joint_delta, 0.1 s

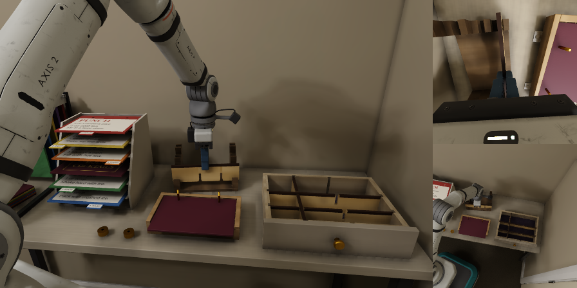R joints 4 38 98 0 44 63, 618 -36 84, 0 0 -100, -92 -40 0, 5. Torso joints 429. Camera -34 -350 459, 85 36 -39, 38 -92 -2

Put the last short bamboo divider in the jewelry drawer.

R500495499500505500495
